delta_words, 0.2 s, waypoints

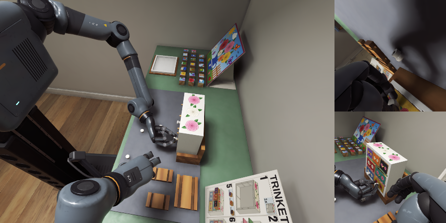R -85 479 183, -18 91 38, 90 -1 44, 74, tips 17 1 124, 28 92 125, 6 92 125, -13 40 66. L 36 630 367, 98 5 -21, 21 -34 92, 7, tips 16 -35 123, 25 -59 124, 6 -57 124, -14 -43 56. Base. Camera 719, 1 77 64, 100 -2 0

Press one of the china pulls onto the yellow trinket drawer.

R right 0t500501500i500501500m500500500r500500500 L right 1 down 1 close 7t503478492i499514494m500509496r500500500 B500500500
